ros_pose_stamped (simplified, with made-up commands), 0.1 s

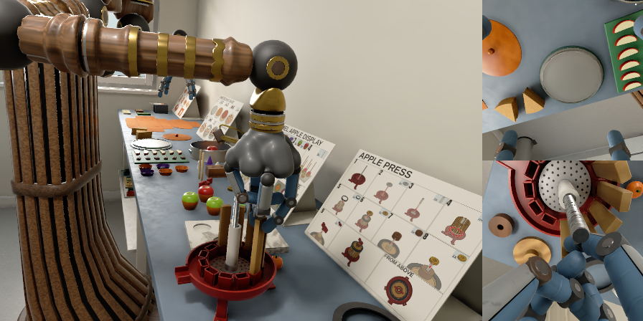R 564 -658 195, 2 3 -100, 100 6 3, 0, tips 0 34 119, 18 -2 179, -2 18 180, 18 0 147. L 216 600 287, 0 0 -100, 71 -71 0, 195, tips 0 110 179, 110 0 179, 0 -110 179, -110 0 179. Base. Camera 495 -1229 479, 5 96 -28, 100 -2 9
right_pose: {position: {x: 0.5644, y: -0.6578, z: 0.1953}, orientation: {x: -0.684, y: -0.729, z: -0.020, w: 0.002}}
right_gripper: {position: 0.0000}
right_thumb: {thumb_x: 0.0000, thumb_y: 0.0342, thumb_z: 0.1194}
right_index: {index_x: 0.0176, index_y: -0.0021, index_z: 0.1793}
right_middle: {middle_x: -0.0017, middle_y: 0.0179, middle_z: 0.1798}
right_ring: {ring_x: 0.0182, ring_y: 0.0002, ring_z: 0.1472}
left_pose: {position: {x: 0.2164, y: 0.5998, z: 0.2872}, orientation: {x: 0.924, y: 0.382, z: 0.002, w: 0.001}}
left_gripper: {position: 0.1954}
left_thumb: {thumb_x: 0.0000, thumb_y: 0.1098, thumb_z: 0.1788}
left_index: {index_x: 0.1098, index_y: 0.0000, index_z: 0.1788}
left_middle: {middle_x: 0.0000, middle_y: -0.1098, middle_z: 0.1788}
left_ring: {ring_x: -0.1098, ring_y: 0.0000, ring_z: 0.1788}
base: {forward: 0.0000, left: 0.0000, turn_left: 0.000}

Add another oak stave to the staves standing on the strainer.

right_pose: {position: {x: 0.5646, y: -0.6577, z: 0.1854}, orientation: {x: -0.684, y: -0.729, z: -0.020, w: 0.002}}
right_thumb: {thumb_x: 0.0000, thumb_y: 0.0341, thumb_z: 0.1196}
right_index: {index_x: 0.0140, index_y: 0.0005, index_z: 0.1776}
right_middle: {middle_x: 0.0008, middle_y: 0.0138, middle_z: 0.1779}
right_ring: {ring_x: 0.0184, ring_y: 0.0002, ring_z: 0.1463}
left_pose: {position: {x: 0.2164, y: 0.5997, z: 0.2873}, orientation: {x: 0.924, y: 0.382, z: 0.001, w: 0.001}}
base: {forward: 0.0000, left: -0.0001, turn_left: 0.000}
